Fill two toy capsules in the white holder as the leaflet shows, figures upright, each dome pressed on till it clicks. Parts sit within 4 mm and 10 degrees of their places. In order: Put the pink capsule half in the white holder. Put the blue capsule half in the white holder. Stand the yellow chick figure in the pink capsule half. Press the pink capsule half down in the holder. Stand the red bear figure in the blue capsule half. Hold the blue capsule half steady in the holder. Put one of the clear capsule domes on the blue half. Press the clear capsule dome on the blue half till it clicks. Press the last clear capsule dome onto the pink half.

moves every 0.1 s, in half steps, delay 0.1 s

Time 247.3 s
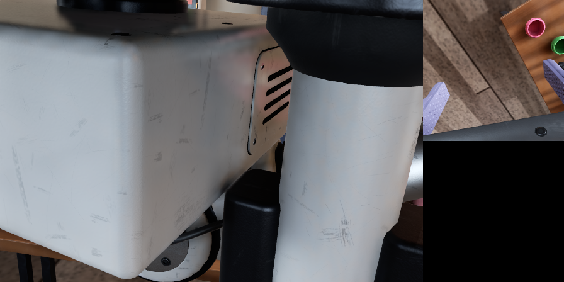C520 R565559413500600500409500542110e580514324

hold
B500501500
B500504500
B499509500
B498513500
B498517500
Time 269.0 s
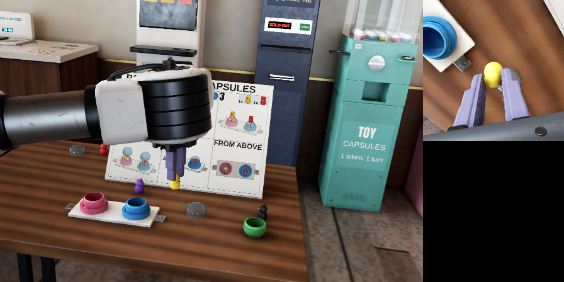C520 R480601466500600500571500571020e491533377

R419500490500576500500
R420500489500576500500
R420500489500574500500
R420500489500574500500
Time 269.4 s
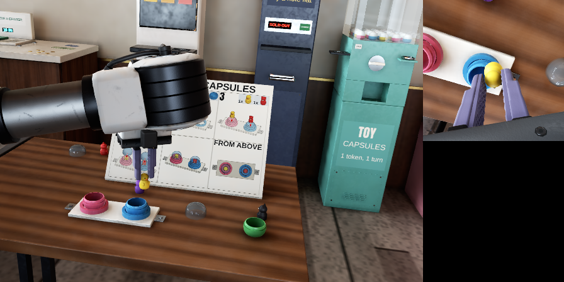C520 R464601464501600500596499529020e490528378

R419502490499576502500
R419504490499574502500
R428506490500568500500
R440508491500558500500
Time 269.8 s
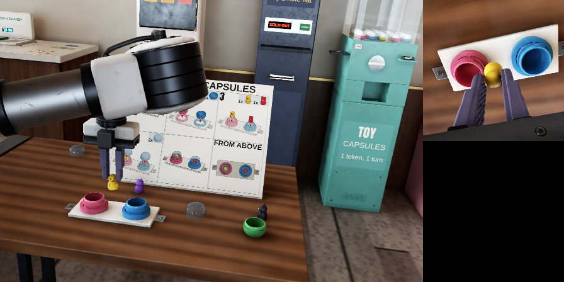C520 R446602461501600500596499471020e489524383

R457510494500544500500
R473512497500530500500
R488508497500516500500
hold
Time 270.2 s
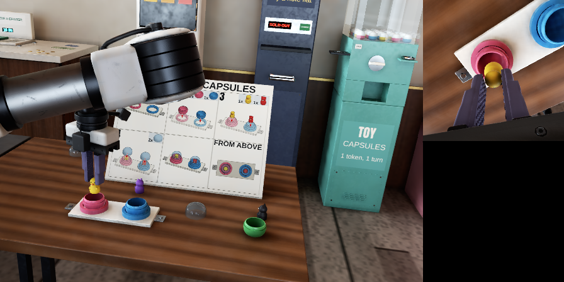C520 R441604461501600500589499454020e488523386

R500500500
hold
R499502502
R499518502
R499534502
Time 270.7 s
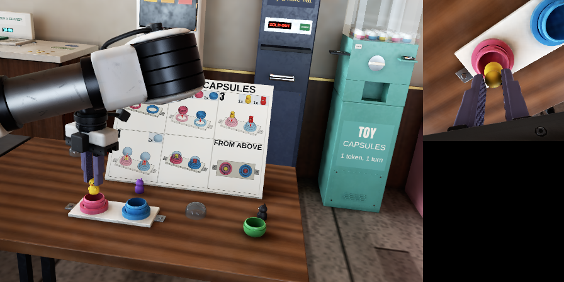C520 R441606461501600500589499453020e488524387

R499538502
R499534502500500500511
R500522500
R500512500
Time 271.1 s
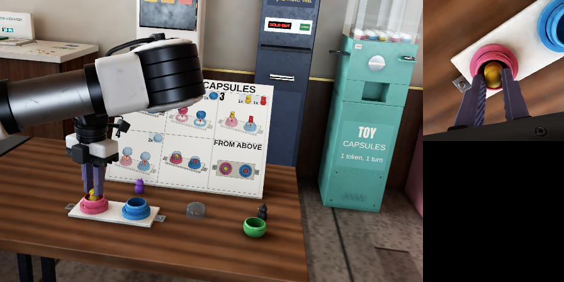C520 R441613461501600500588499453022e488528389

hold
hold
hold
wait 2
R500484500499494502500
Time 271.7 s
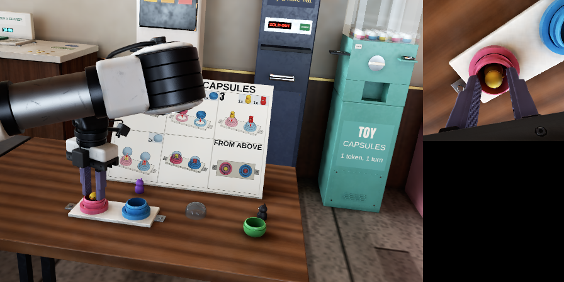C520 R441613461501600500588500453031e488528389

R495466507499486502510
R483462529497466501500
R468470552495444502500
R457484568493430501500
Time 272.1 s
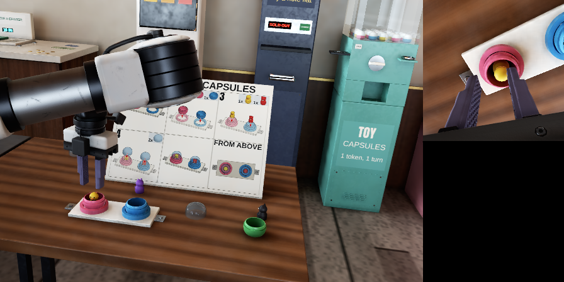C520 R437606467499600498597500477041e486526395

R452492575491424500500
R453498577492424499500
R454500578492424499500
R460500581493424497500
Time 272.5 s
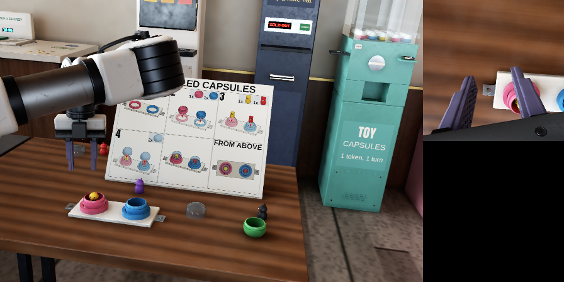C520 R426605483503600492594500533041e477530416

R465500583495424496500
R475500587495424496500
R484500591495424496500
R492500593496424494500
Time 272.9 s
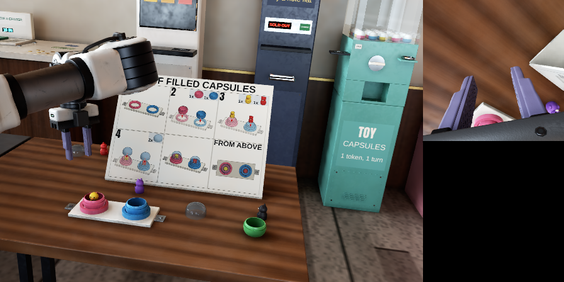C520 R420605502511599491562500579041e463533433

R499500596498422495500
R505500596501422498500
R513500595503424499500
R519502596503424499500
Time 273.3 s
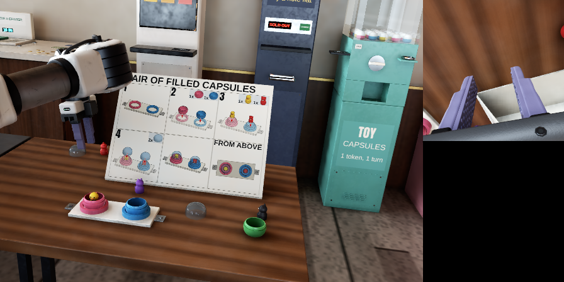C520 R421605525517599499502501600041e451536443

R520502594503424499500
R518506587503432499500
R515508575502440501500
R511512553502454501500
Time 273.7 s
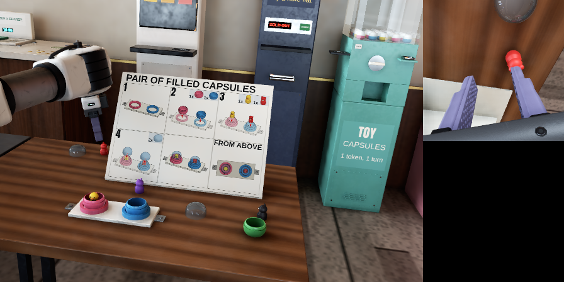C520 R424607542515599507455501589041e439541450

R509512535503470499500
R505508518503486499500
hold
hold
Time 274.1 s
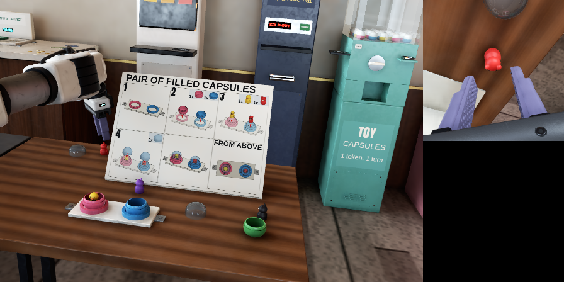C520 R425608545514599509447500585041e436543452

hold
R500512500500500500500
R498526499
R497532501
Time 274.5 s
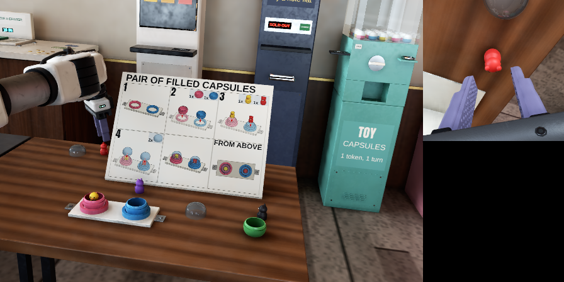C520 R425611545514599509447500585041e436545452

R498526499500500500473
R498520499
R500514500
hold
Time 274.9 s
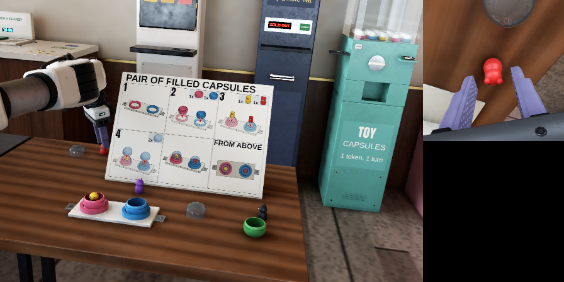C520 R424616545514599509447500585041e435547452

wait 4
R500500500500500500493
R500500500500500500504
hold
hold
R501480498500502500500
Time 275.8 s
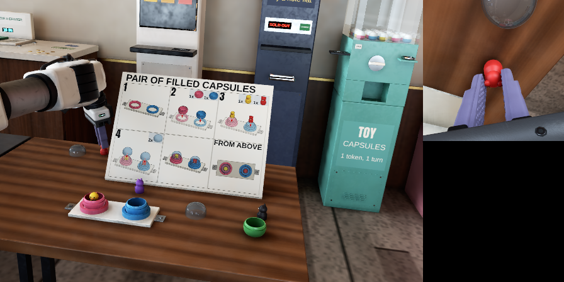C520 R424616545514599509447500585019e435547452

R501458494500510500500
R499438473500528500500
R497436446500544500500
R500452417500554500500
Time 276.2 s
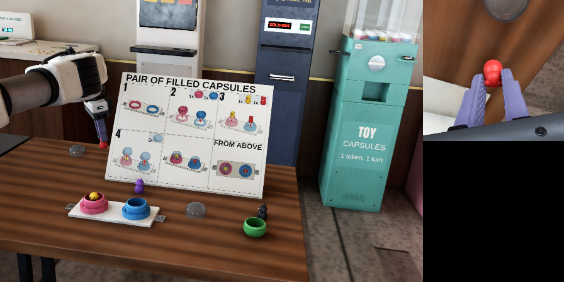C520 R424606541516598507459500591019e441539449

R498474396499558502500
R497492387497560501500
R502498387497560501500
R511500387497560501500
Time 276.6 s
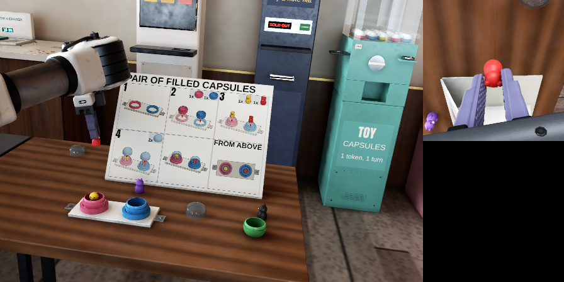C520 R424601520517598501501499600019e458532438

R522500387497560501500
R536502394498560499500
R547502398498560499500
R559500406499560502500
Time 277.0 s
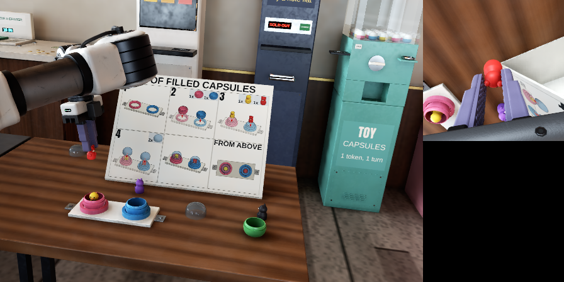C520 R432601494516598493548499587019e471528423

R567500412499560502500
R574500417499562502500
R575500419497560501500e543494412
R576500422498560499500e540500410
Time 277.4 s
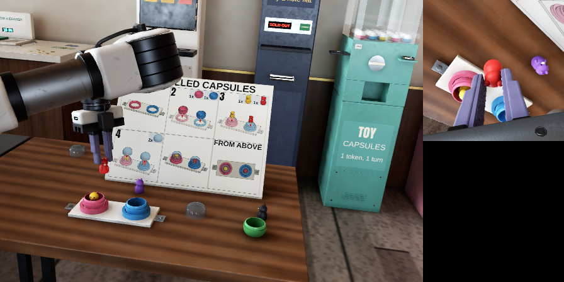C520 R445601478510599488579499562019e482526404

R575502424498558499500e533496410
R568506430500552500500
R557508440500544500500
R541512457500534500500
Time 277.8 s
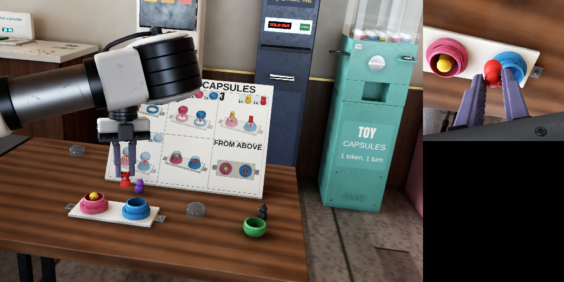C520 R462602461504599484598500522019e488525386

R527514475498524499500
R512510488498512499500
R503504497
hold
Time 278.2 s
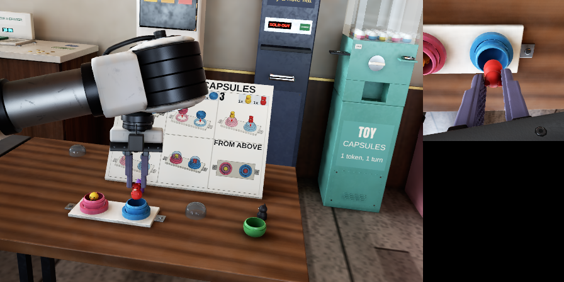C520 R466604457502599483599500511019e489525383

hold
R499518502
R499534502
R500538500
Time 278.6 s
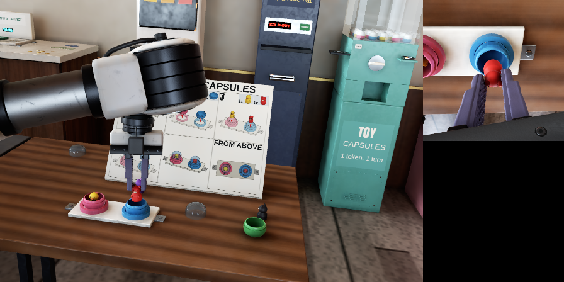C520 R465608458502599483599500511019e489527384

R500532500502500501511
R500522500
R500512500
hold
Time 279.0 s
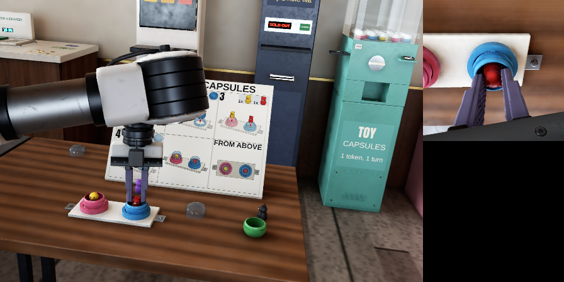C520 R466613458502599484599500511019e490530384

hold
hold
hold
hold
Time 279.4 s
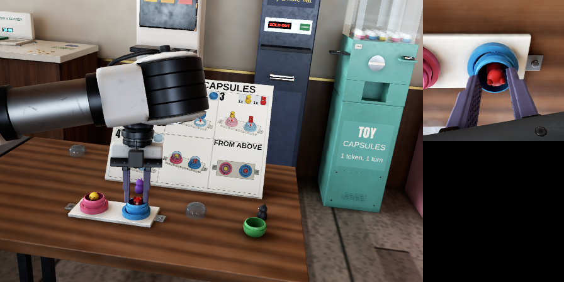C520 R465613458502599484599500511030e490530384

R505484502
R516468503500500500538
R546468505
R577480508
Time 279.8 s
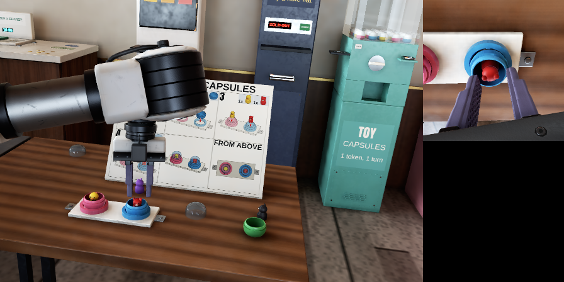C520 R472607459502599484599500511033e490528382

R597492512508500501500
R603500515515500500500
R595506513520500500500
R579510513519500502500
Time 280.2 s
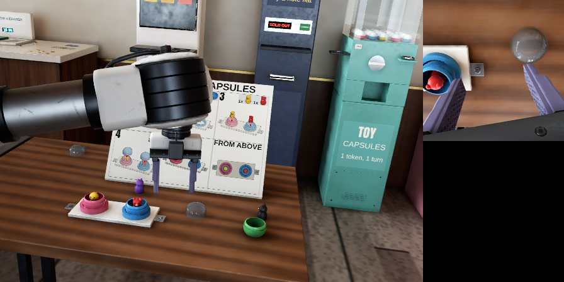C520 R493607462501600494599500511068e491531377

R557516510513500501500
R534520508509500500500
R515514505
hold
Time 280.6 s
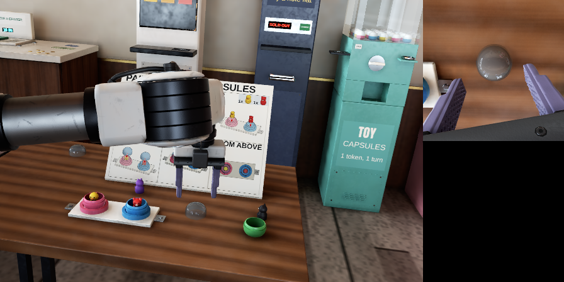C520 R500611463500600500599500511068e492535375

hold
hold
R497520501
R497538503
R497544503
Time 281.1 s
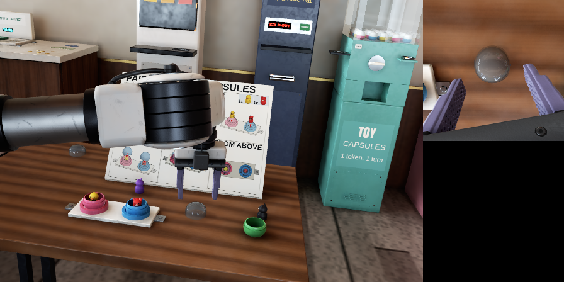C520 R499613463500600500599500511068e492537375

R500538500500500500470
R500526500
R500516500
hold
